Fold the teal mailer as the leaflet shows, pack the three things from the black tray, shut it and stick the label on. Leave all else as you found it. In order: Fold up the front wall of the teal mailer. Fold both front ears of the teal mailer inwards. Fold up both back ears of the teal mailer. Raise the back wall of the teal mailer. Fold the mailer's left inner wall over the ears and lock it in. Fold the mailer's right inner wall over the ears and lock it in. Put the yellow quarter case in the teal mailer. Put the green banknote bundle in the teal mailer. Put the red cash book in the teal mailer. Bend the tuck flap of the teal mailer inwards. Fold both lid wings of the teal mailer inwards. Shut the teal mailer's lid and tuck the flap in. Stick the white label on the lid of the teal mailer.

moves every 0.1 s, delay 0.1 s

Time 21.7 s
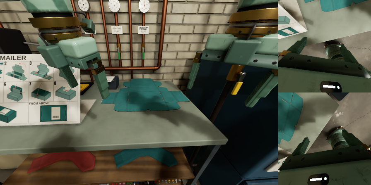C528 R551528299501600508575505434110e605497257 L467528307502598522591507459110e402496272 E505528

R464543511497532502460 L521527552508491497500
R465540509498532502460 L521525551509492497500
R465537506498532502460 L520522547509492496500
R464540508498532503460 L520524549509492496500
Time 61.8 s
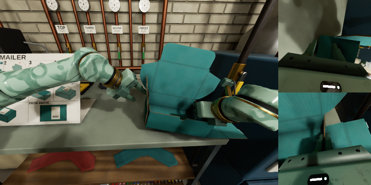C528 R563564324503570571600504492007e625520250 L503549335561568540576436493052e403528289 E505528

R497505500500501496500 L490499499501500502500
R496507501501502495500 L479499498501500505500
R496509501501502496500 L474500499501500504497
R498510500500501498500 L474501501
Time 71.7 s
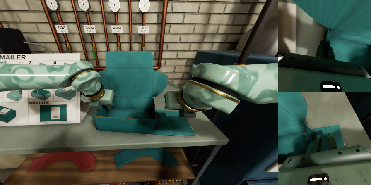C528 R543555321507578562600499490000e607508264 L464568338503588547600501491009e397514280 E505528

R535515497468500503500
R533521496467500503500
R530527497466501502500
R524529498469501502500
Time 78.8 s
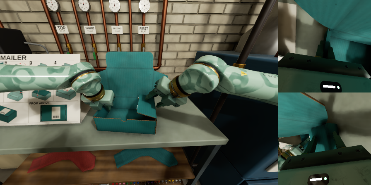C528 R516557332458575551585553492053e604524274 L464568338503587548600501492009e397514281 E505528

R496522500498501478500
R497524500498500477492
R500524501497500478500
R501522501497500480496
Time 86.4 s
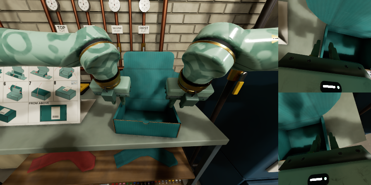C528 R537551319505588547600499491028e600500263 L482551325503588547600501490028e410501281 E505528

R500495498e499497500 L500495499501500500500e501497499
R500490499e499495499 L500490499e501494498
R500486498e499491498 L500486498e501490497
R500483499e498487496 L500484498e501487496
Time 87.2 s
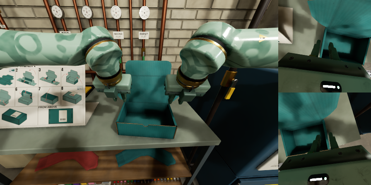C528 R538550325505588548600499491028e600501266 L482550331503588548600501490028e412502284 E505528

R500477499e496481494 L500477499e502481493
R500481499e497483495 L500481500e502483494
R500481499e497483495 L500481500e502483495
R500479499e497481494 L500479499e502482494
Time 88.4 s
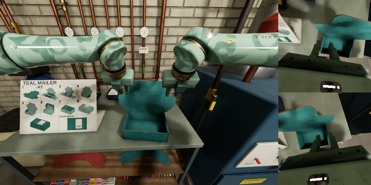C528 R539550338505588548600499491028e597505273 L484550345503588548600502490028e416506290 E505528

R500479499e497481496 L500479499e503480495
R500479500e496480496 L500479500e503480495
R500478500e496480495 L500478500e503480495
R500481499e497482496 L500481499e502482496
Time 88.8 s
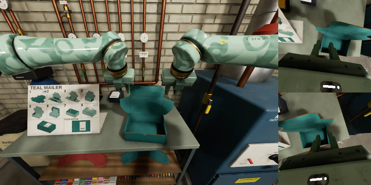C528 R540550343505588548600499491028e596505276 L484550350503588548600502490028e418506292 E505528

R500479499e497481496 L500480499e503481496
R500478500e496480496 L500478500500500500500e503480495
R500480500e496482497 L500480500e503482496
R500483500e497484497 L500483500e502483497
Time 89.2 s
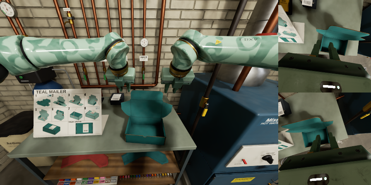C528 R540550347505588548600499491028e595506277 L485550353503588548600502490028e419507294 E505528

R500481500e497482497 L500481500e502482496
R500481499e497482497 L500481499e502482497
R500480499e497481497 L500479499500500500500e502481497
R500479500e496480497 L500478500e503480497
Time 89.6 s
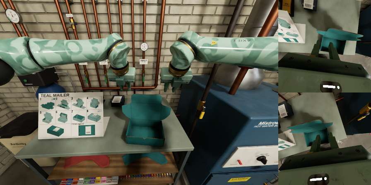C528 R540551350505588548600499491028e594507279 L485551357503588548600502491028e420508295 E505528

R500479500499500500500e496481498 L500480500e503481497
R500481500e497483498 L500482500e502482497
R500483500e498484498 L500483500e502483498
R500486500e499484498 L500486500e501485499
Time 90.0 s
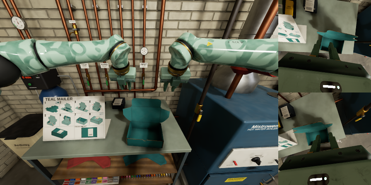C528 R541552353505588547600499491028e593507281 L485551360503588548600502491028e422508297 E505528

R500491500e499489499 L500491500e501489499
R500495500e500496500 L500496500e500495500
L499499500499500500500
R500499500
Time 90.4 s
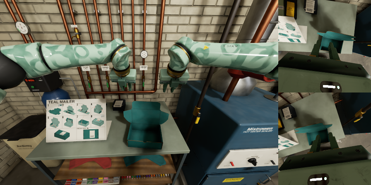C528 R541554355505588547600499491028e593510283 L485554362503588548600502491028e422511299 E505528

hold
hold
hold
B500501498
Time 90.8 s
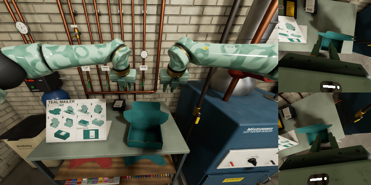C528 R541554355505588547600499491028e593510283 L485554362503588547600502491028e422511299 E505528

B499505493
B499512485
B499519476
B498525467
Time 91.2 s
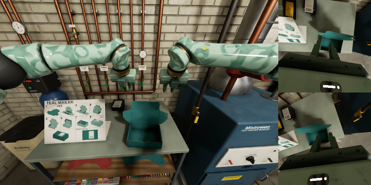C528 R541554355505588547600499491028e592510283 L485554362503588547600502491028e421511298 E505528

B498531459
B498536452
B498541446
B498546440
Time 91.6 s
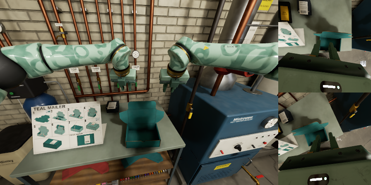C528 R541554355505588547600499491028e592510281 L485554362503588547600502491028e421511300 E505528

B498549436
B498551432
B498553429
L501499500 B498556427
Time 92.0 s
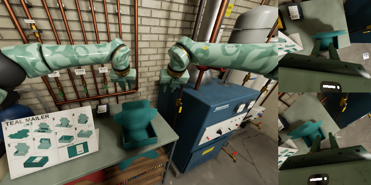C528 R541554355505588547600499491028e592510280 L485554362503588547600502491028e421511301 E505528

B498556427
B498555427
B498554429
B498552432
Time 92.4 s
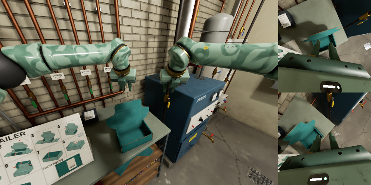C528 R541554355505588547600499491028e593510283 L485554362503588547600502491028e422511299 E505528

B498549435
B498545441
B498541446
B498536452
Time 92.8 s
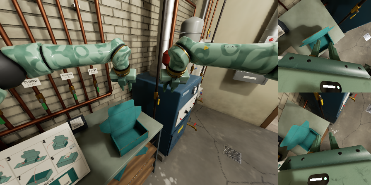C528 R541554355505588547600499491028e592510281 L485554362503588547600502491028e422511300 E505528

B498530460
B498525467
B498519475
B499512484
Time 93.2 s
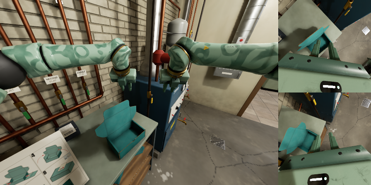C528 R541554355505588547600499491028e593510282 L485554362503588547600502491028e422511299 E505528

B499506493
hold
hold
hold
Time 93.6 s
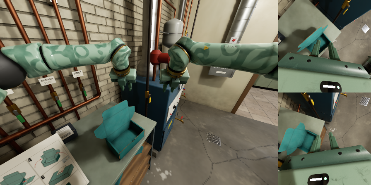C528 R541554355505588547600499491028e593510283 L485554362503588547600502491028e422511298 E505528

hold
L475505489496497500540
L451510478491495499540
L440512474489494499535
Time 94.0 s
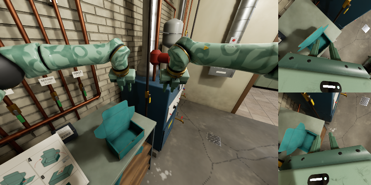C528 R541554355505588547600499491028e592510282 L478555359502590544600501493063e413511296 E505528

L439513474489494500500
L440514475489494500500
L442514476489494500500
L440515477489494499500
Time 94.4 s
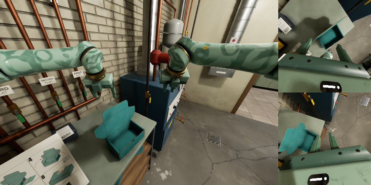C528 R541554355505588547600499491028e593510283 L452561349500596529600500502083e394515286 E505528

L440515478489494499500
L439514478489494500500
L440514479489494500500
L440515480489494500500
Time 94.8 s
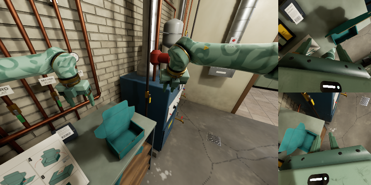C528 R541554355505588547600499491028e593510283 L430567341499599516600499510083e384520277 E505528

L440515481490493500500
L438515482492488500500
L436515483496482500500
L434515484498479501500
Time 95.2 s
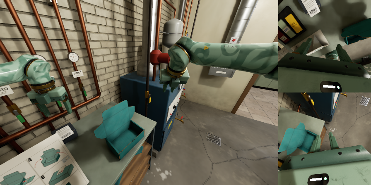C528 R541554355505588547600499491028e593510283 L400574332500600501597500526083e372529263 E505528

L432514485499477501500
L434515486500477501500
L437518486500477501500
L446523485500479501500
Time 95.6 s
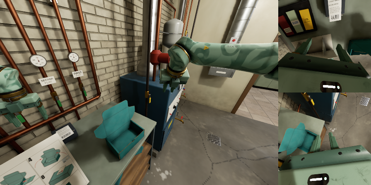C528 R541554355505588547600499491028e593510283 L372581326500600500583500556083e367536253 E505528

L454528485500481501500
L462539484500486501500
L467551484500491501500
L473559485500493501500
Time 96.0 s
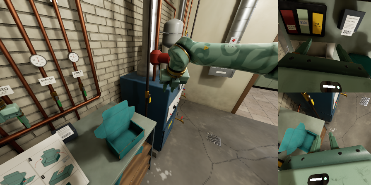C528 R541554355505588547600499491028e593510283 L355593320500600500568500574083e366541249 E505528

L478563487501494501500
L484564490
L489559492501499500500
L494536496
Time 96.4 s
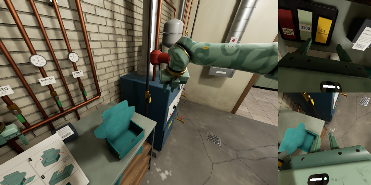C528 R541554355505588547600499491028e593510283 L345623315499600500562501579083e366545250 E505528

L498512499
hold
hold
hold
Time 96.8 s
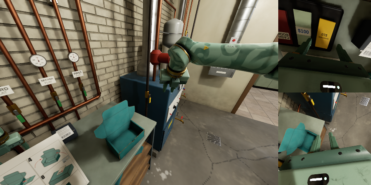C528 R541554355505588547600499491028e593510283 L343629314499600500562500579083e366546251 E505528

hold
hold
L501499500
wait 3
L499517499
L499535498
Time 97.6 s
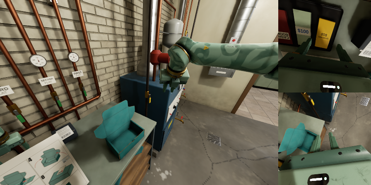C528 R541554355505588547600499491028e593510283 L344630314499600501562500579083e366546252 E505528

L499543497500501500500
L499541498
L499533498
L500524499
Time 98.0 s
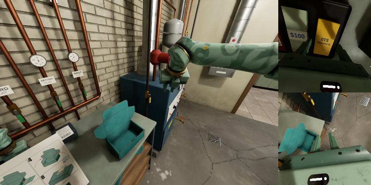C528 R541554355505588547600499491028e593510283 L343648313499600500562500578083e370552261 E505528

L500513500
hold
hold
L500499499500500500494
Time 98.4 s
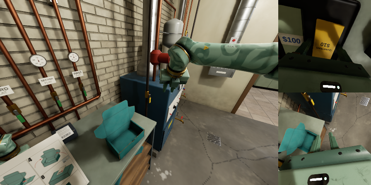C528 R541554355505588547600499491028e593510283 L343653313499600500562500578083e371554263 E505528

hold
L500499499500500500494
hold
L500499500500500500494
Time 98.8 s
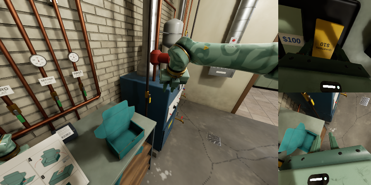C528 R541554355505588547600499491028e593510283 L343653313499600500562500578071e371553262 E505528

hold
L501497500
L502484500e494496488
L501471501500500500494
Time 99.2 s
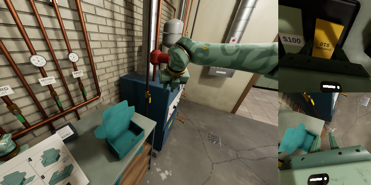C528 R541554355505588547600499491028e593510283 L343652313499600500563500578070e370553260 E505528

L500476500
L501489500
hold
hold
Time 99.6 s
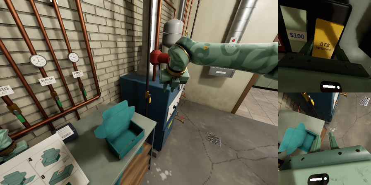C528 R541554355505588547600499491028e593510283 L343644313499600500562500578070e368550257 E505528

L502470501
L504441502
L506430502500501500500
L508432504
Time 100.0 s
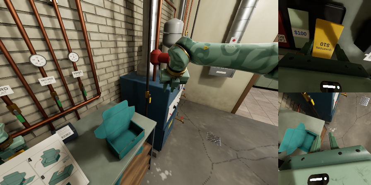C528 R541554355505588547600499491028e593510283 L345628314499600501563500578070e366546249 E505528

L513434508499503500500
L520433512500505500500
L528437515500506500500
L534444516499508500500
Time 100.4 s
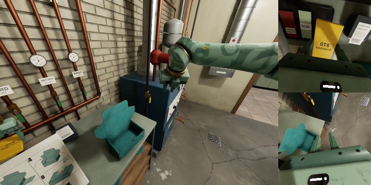C528 R541554355505588547600499491028e593510283 L351600318499600501567500574070e365543247 E505528

L541455517499513500500
L547465518500519500500
L555472517500522499500
L562475515500523499500e509485522
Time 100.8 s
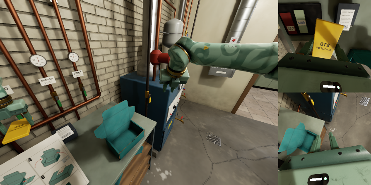C528 R541554355505588547600499491028e593510283 L370583325498600500582501558070e368539255 E505528

L568480513500523500500e511484524
L572484513500524500500e514486529
L570491512499524499500e517487531
L569496510499524499500
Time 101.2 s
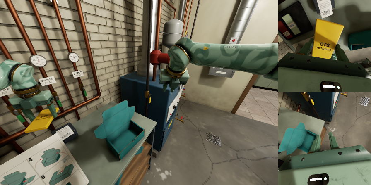C528 R541554355505588547600499491028e593510283 L395576331498600501595502530070e371534264 E505528

L569500507500524499500
L572502505500524499500
L572503504500524499500
L573504503500524499500
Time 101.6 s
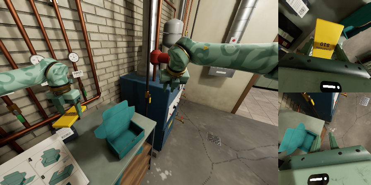C528 R541554355505588547600499491028e593510283 L429576335498600500600502490070e385529282 E505528

L571506504500524499500
L567508505500523500500
L561509508500522500500
L556514511500521499500
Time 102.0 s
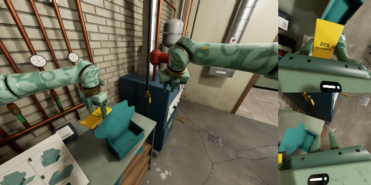C528 R541554355505588547600499491028e593510283 L458579337498600500590502457070e403529297 E505528

L552528514500517499500
L547543516500513499500
L537554516500511499500
L527560515500509499500
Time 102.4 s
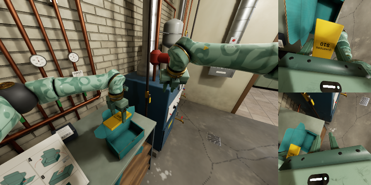C528 R541554355505588547600499491028e593510283 L479593343498600500577501437070e421537306 E505528

L515562515501505499500
L505562516
L495565518
L488565518
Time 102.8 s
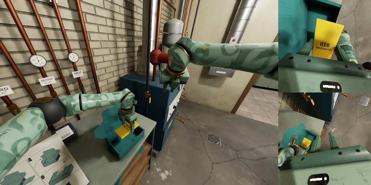C528 R541554355505588547600499491028e593510283 L485620350499600500573501432070e430553307 E505528

L489555513
L493542507
L495537504
L495535503
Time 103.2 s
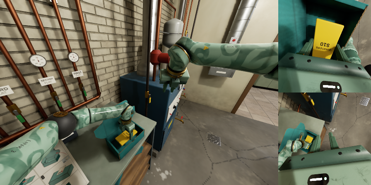C528 R541554355505588547600499491028e593510283 L481643355499600500573501432070e435565305 E505528

L496530501
L498522500500500500510
L499512500500500500509
hold
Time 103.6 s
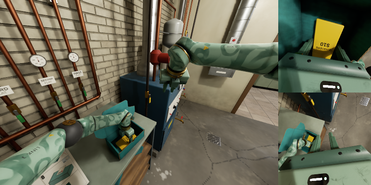C528 R541554355505588547600499491028e593510283 L480654356499600500573501432080e439571304 E505528

hold
hold
hold
hold
